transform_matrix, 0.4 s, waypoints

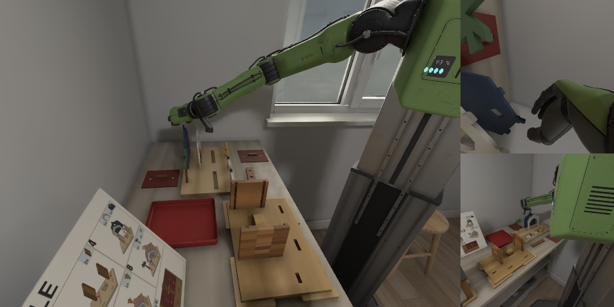R 312 -719 214, -52 -70 -49, 83 -56 -7, 25, tips 15 27 125, 24 67 125, 6 67 126, -10 40 66. Base. Camera 749 8 536, -62 -61 -50, -72 69 4
matrix: 0.221 0.826 -0.519 0.312 0.441 -0.559 -0.702 -0.719 -0.870 -0.074 -0.488 0.214; gripper: 0.025; thumb: 0.015 0.027 0.125; index: 0.024 0.067 0.125; middle: 0.006 0.067 0.126; ring: -0.010 0.040 0.066
base: 0.000 0.000 0.000

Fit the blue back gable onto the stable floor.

matrix: 0.239 0.802 -0.547 0.306 0.423 -0.593 -0.685 -0.725 -0.874 -0.068 -0.481 0.216; index: 0.023 0.067 0.126; ring: -0.010 0.040 0.065
